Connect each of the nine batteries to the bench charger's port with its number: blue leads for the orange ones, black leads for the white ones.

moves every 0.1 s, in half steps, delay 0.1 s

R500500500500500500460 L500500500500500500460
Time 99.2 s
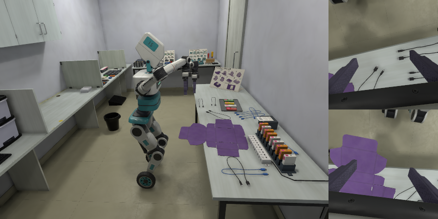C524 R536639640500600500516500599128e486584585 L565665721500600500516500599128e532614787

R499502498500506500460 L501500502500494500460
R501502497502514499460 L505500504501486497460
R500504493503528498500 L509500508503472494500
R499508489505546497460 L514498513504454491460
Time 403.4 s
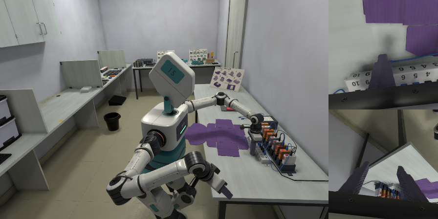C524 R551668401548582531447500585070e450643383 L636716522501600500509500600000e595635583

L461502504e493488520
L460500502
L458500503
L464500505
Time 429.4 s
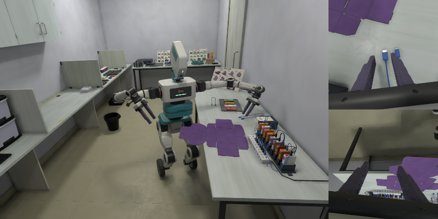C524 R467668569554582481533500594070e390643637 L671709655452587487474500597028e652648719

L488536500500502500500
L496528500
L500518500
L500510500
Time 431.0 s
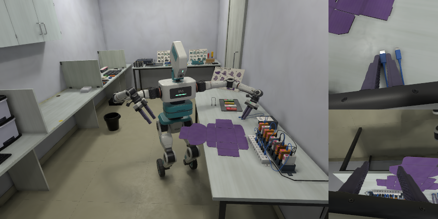C524 R467668569554582481533500594070e390643637 L669717655452587488475500597015e652649719

L499470498499502498500
L500454496498506497500
L500436488497512495500
L499420482498516492500
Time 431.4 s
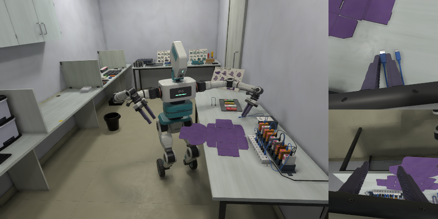C524 R467668569554582481533500594070e390643637 L669709654453587488478502598015e652648720

L499404475498522488500
L499398470497526486500
L499422478496522489500
L498452485498514492500
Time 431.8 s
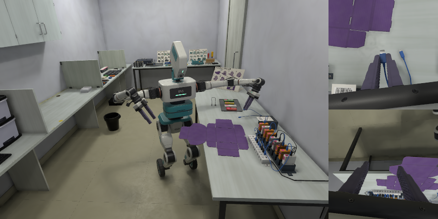C524 R467668569554582481533500594070e390643637 L669688649460591493495506600015e654645714

L500466488499512494500
L500468488499512494500
L499466487497510495500e500482484
L499466487498510492500
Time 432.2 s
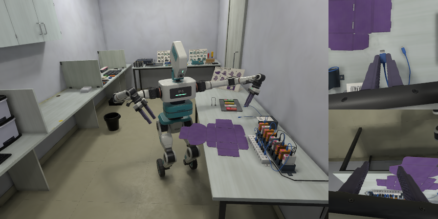C524 R467668569554582481533500594070e390643637 L669679646464593495505507600015e654642709

L501462486497512490500e497466486
L500432477497522486500e491426480
L500392468494532478500e482392469
L500366463494536469500e470376464
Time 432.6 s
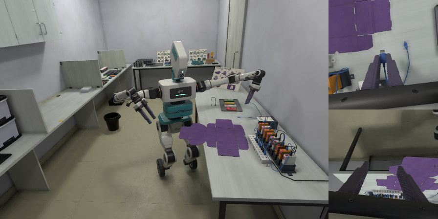C524 R467667569554582481533500594070e390643637 L669669642471596497518509598015e654635706

L497372463496536468500e461388460
L497382458496536470500e454398455
L497380458496534470500e445406453
L492378458496532468500e437412455
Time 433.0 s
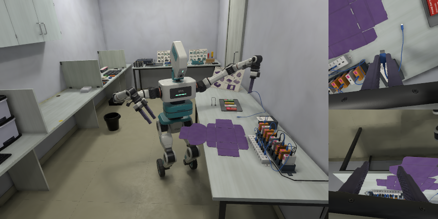C524 R467668569554582481533500594070e390643637 L668641633494600499546504589015e646609697

L490378458496532465500e431420456
L487380457499530462500e430432455
L483384454499530459500e432444454
L476394447500530456500e441462458
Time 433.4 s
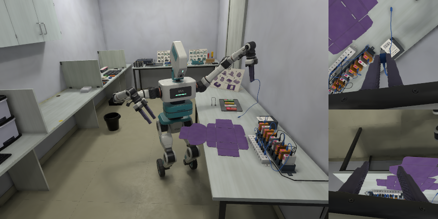C524 R467668569554582481533500594070e390643637 L665611622524597495567488573015e627589683

L468406440500530452500e450472464
L459422432501530446500e457478474
L447434424502528443500e459480480
L440448424502524443500
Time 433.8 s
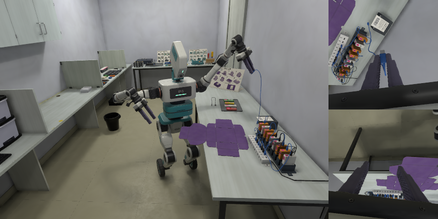C524 R467668569554582481533500594070e390643637 L658594610553584488572463559015e619584677

L439460426501522446500
L446470439501518453500
L454478452502512464500
L467484466502508476500
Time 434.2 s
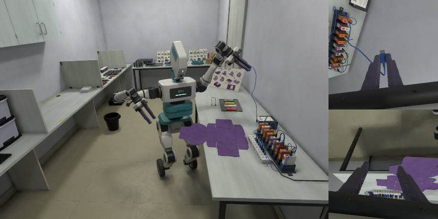C524 R467668569554582481533500594070e390643637 L645586595579558480560435548015e610580674

L478490478500506484500
L491496492499502491500
L497498499
hold
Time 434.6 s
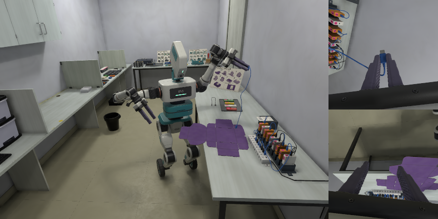C524 R467668569554582481533500594070e390643637 L641584591584550478554429546015e606579672

hold
hold
hold
hold
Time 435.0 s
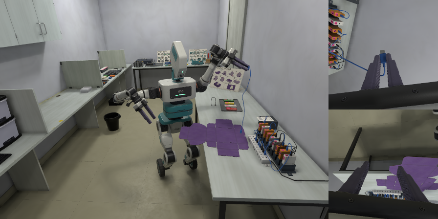C524 R467668569554582481533500594070e390643637 L641584591584550478554429546015e606579672

L498500501
hold
hold
hold
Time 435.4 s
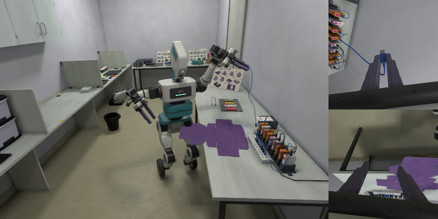C524 R467668569554582481533500594070e390643637 L641584591584550478554429546015e606579672

hold
hold
B497500500
B490500500
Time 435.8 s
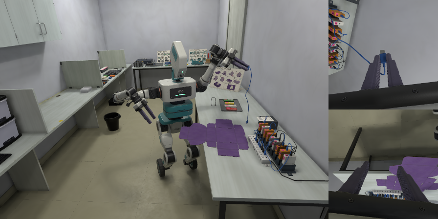C524 R467668569554582481533500594070e389643637 L641584591584550479554429545015e606579672

B479500499
B467500499
B456500499
B448500500
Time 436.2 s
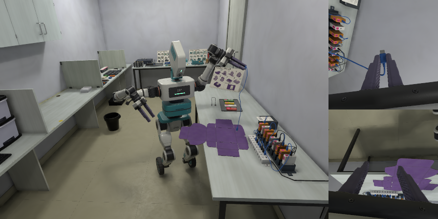C524 R464668579554582481533500594070e387643645 L638584601584550479554429545015e603579680

B442500499
B438500499
B436500499
B436500499
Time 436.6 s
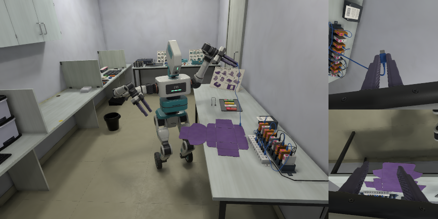C524 R456668605554582481533500594070e380643670 L631584626584550478554429545015e597579704

B439500499
B444500499
B451500499
B459500500
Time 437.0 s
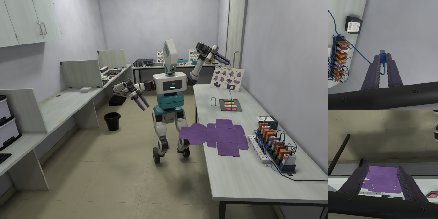C524 R449668630554582481534500594070e373643696 L623584652584550478554429545015e590579730

B469500500
B480500500
B492500499
B499500496
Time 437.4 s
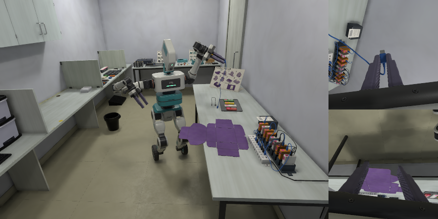C524 R446667642554582481534500594070e369643710 L620584664584550478554429545015e586579744

B501500490
B500500482
B500500473
R498500501 B499500465
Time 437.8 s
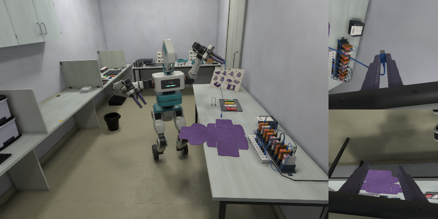C524 R441668644553582479537500593070e368643714 L616584658583550474556429543015e585579741

L499500498 B499500458
R498500501 B500500451
R498500501 L497500499 B500500445
B500500440
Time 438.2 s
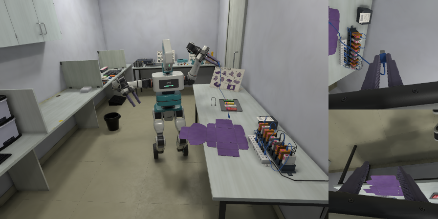C524 R424668653550582472550500587070e362643731 L600584643579550463561429535015e581579730

B500500434
L500498500500502500500 B500500429
B500500426
R498500501 B500500423
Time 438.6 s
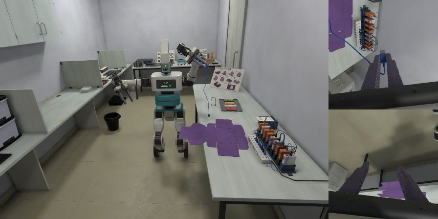C524 R402668670543582462567500575070e358643759 L572584624569550448567429521015e572579714

B500500421
L498500501 B500500419
B500500418
B500500418
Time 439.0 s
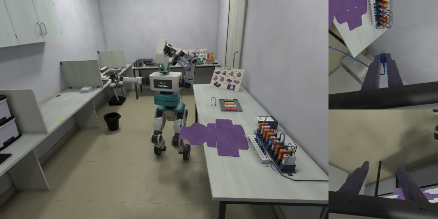C524 R381668696532582452583500556070e360643793 L534584610554550432570429504015e557579697

B500500420
B500500422
B500500424
B500500427
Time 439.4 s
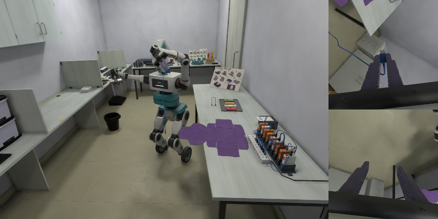C524 R366668730518582445595500531070e374643833 L490584605534550420569429485015e533579682

B500500431
B500500436
L502500499 B500500442
B500500448
